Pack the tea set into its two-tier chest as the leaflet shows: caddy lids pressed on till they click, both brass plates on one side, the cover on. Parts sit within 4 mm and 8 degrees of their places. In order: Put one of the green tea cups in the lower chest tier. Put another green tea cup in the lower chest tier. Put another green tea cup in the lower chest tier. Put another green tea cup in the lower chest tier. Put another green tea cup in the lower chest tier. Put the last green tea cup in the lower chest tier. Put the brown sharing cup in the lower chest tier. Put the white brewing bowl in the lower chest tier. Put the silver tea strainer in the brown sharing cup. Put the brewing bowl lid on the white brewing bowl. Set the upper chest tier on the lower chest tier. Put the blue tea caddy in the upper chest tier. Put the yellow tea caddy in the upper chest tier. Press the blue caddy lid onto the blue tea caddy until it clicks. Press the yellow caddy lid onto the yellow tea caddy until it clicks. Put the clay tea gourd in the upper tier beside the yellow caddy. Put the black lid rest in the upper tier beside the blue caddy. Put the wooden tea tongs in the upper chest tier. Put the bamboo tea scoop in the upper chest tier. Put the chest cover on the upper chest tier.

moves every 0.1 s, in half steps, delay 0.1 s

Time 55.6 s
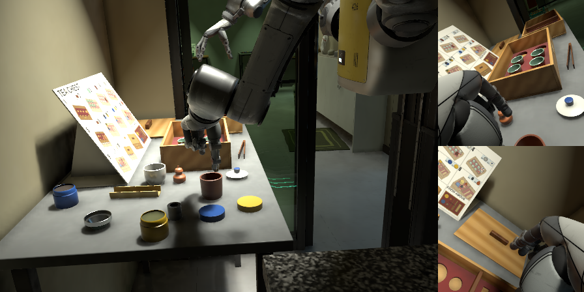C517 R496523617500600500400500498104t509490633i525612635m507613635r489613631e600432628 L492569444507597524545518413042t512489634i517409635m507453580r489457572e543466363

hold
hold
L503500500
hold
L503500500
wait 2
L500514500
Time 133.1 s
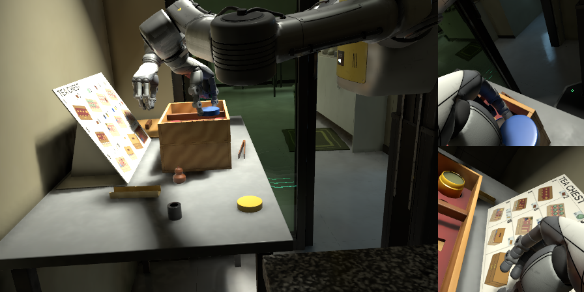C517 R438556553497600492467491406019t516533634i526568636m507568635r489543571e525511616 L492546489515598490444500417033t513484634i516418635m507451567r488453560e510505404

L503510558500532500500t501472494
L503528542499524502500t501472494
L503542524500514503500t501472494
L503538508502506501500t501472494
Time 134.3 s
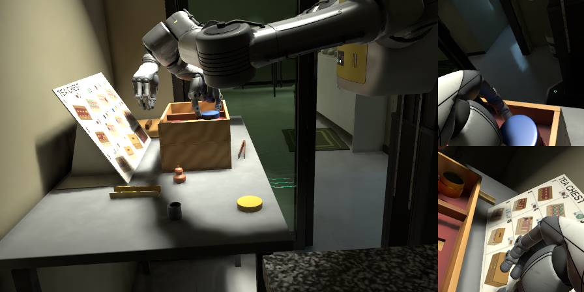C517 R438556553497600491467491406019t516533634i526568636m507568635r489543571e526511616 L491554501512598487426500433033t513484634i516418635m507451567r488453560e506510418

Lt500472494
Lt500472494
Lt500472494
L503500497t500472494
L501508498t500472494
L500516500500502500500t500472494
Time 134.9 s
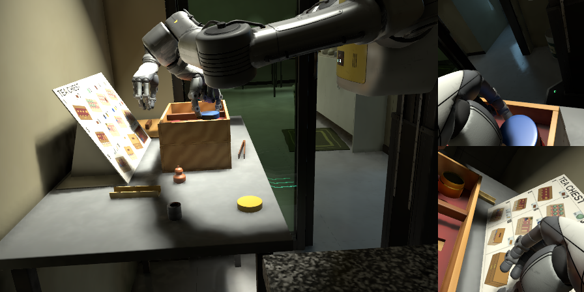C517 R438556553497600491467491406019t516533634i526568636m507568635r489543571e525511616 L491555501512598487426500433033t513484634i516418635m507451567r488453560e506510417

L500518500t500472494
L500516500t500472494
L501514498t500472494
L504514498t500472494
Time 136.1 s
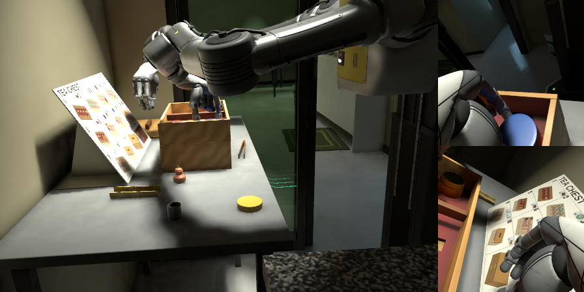C517 R438556553497600491467491406019t516533634i526568636m507568635r489543571e525511616 L491561502511599487426500433032t513484634i516419635m507451567r488453560e507514419

Lt499472494i504527494
Lt499472494
Lt499479496i503521496
L503504497t499493499i500507499
L503500497t500501500i499500500
Li499499500
Lt500501500
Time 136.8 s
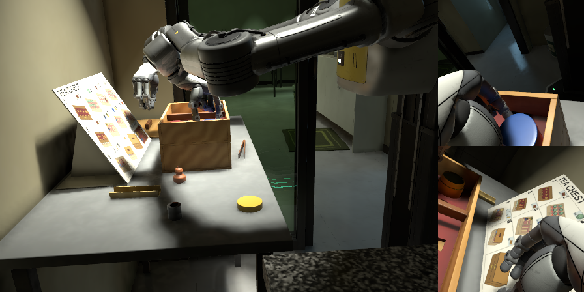C517 R438556553497600491467491406019t516533634i526568636m507568635r489543571e525511616 L491561502512598487426500433035t513485634i516417635m507451567r488453560e507514419

L503500497i500500499
Lt499503500i500498500
Lt499506500i500493500m500501504r500501503
L503494497t500504500i501492501m500501506r501503506e497490503
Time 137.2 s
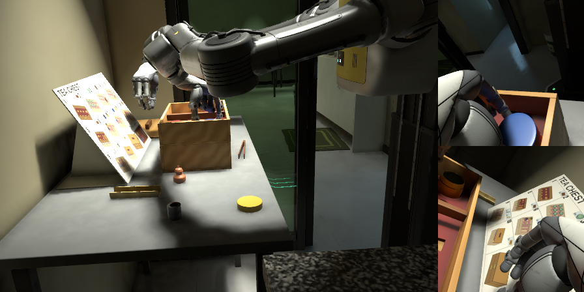C517 R438556553497600491467491406019t516533634i526568636m507568635r489543571e525511616 L491561501512598487426500433038t512487634i515415635m507451568r488453560e507514418

L503478497t500501500i501495500m500500507r501503507
L503460497i500499500m500500507r501502507
L506442490502498501500i500501500m500500506
L510434477503498503500t500502500i500498500m500501505r500500503
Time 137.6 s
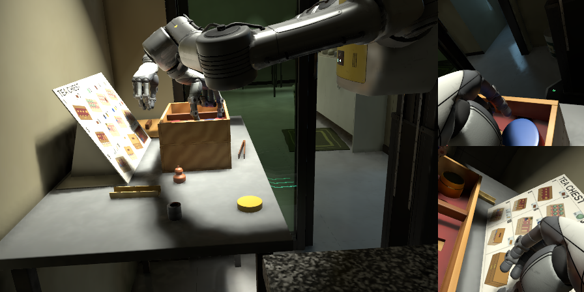C517 R438556553497600491467491406019t516533634i526568636m507568635r489543571e526511616 L491554501511599487426500433042t512489634i516409635m507452577r490457569e506509417

L518450452506496505500
L525476429511496509500r500500501
L531504410514494512500
L534522400514494512500t500501500e558520381
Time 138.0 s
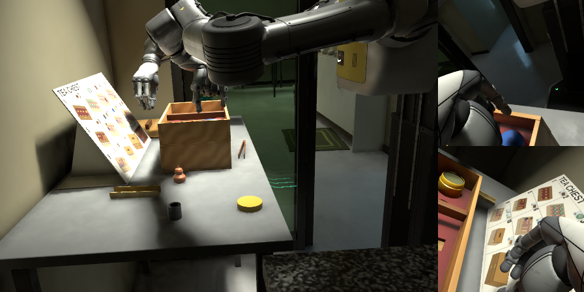C517 R438556553497600491467491406019t516533634i526568636m507568635r489543571e525511616 L495547490506600493428499431045t512491634i516407635m507453580r490457571e509507405

L535534396514494512500e570522383
L537536397515494513500e583520384
L537536397514492515500e592520392
L536536398512492513500e599514398
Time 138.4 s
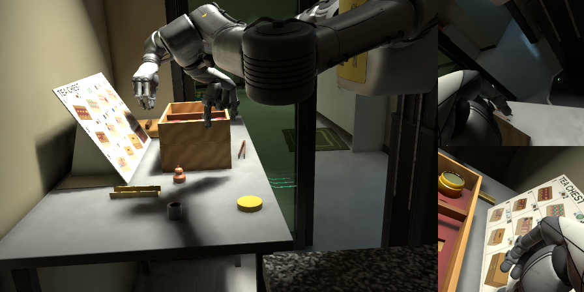C517 R438556553497600491467491406019t516533634i526568636m507568635r489543571e526511616 L502555467494600505432500427045t512492634i516407635m507453580r490457571e530512374

L536538398512494513500e604506408
L537538400514494515500
L536538401514494515500
L534542403511494515500
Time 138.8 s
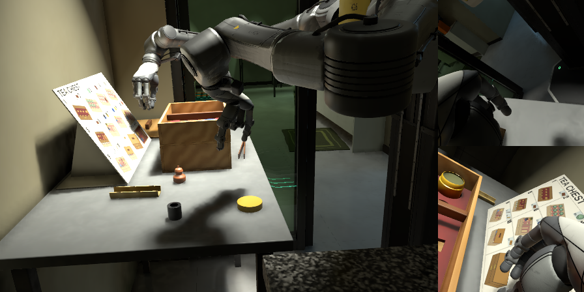C517 R438556553497600491467491406019t516533634i526568636m507568635r489543571e525511616 L508562448484598514435500424045t512492634i516407635m507453580r490457571e548513358

L532552408509494514500
L529558421509494511500
L521556449506496508500
L511548475
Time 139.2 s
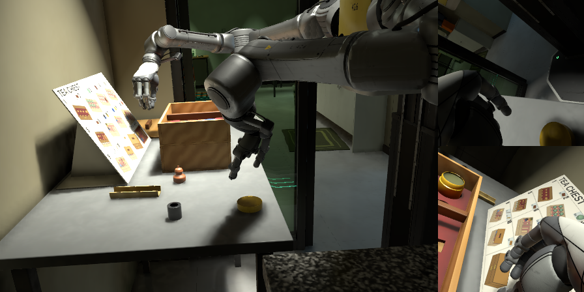C517 R438556553497600492467491406019t516533634i526568636m507568635r489543571e525511616 L514573430474595520439500421045t512492634i516407635m507453580r490457571e570509346

L504528493
L501510498
hold
hold
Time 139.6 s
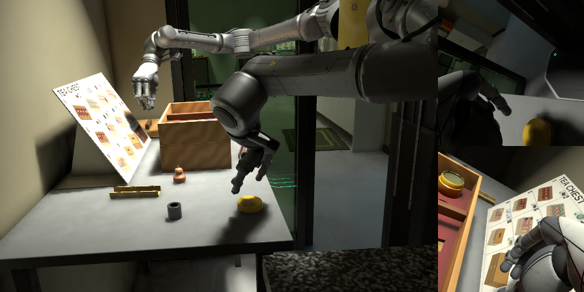C517 R438556553497600492467491406019t516533634i526568636m507568635r489543571e525511616 L514579428473594521439500421045t512492634i516407635m507453580r490457571e574511346

hold
hold
L502498504502500501500
L500498506
hold
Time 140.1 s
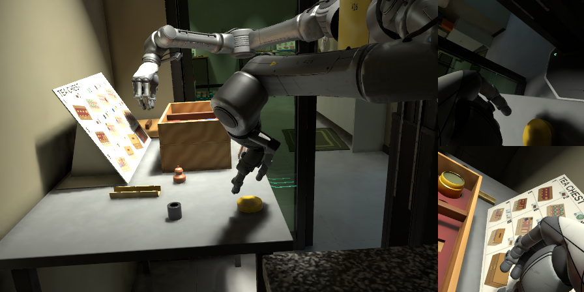C517 R438556553497600492467491406019t516533634i526568636m507568635r489543571e525511616 L514579429473594521439500421045t512492634i516407635m507453580r490457571e574511346

hold
hold
L503524500
L503548500e493528508
L503552500
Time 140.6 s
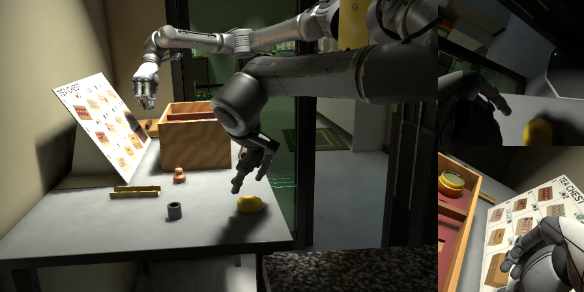C517 R438556553497600492467491406019t516533634i526568636m507568635r489543571e525511616 L514581429473594521439500421045t512492634i516407635m507453580r490457571e574512346

L500540500t500499500i500502500
L502524501t501496500i500506500
Lt501493500i500509500
L503500500t502490500i500511500
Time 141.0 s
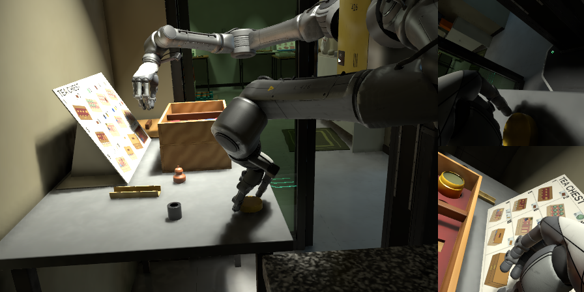C517 R438556553497600492467491406019t516533634i526568636m507568635r489543571e525511616 L514590429473594521439500421043t512491634i516409635m507453580r490457571e574517347

Lt502490500i500505500
Lt499502500i500501500
Lt500493500i501510499m500500499r500500499
Lt500483497i502521496m500500496r500500497
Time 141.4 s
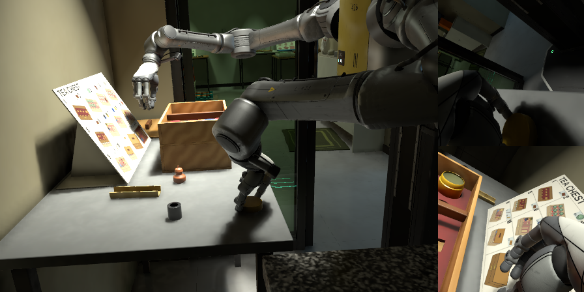C517 R438556553497600492467491406019t516533634i526568636m507568635r489543571e525511616 L514590429473594521439500421034t513484634i516415635m507453580r490457571e574517347

Lt502473495i503527494
Lt502473495i503524494m500500496r500500497
Lt502471494i503527493m500500497r500500497
L502496501t502472494m500500497r500500497
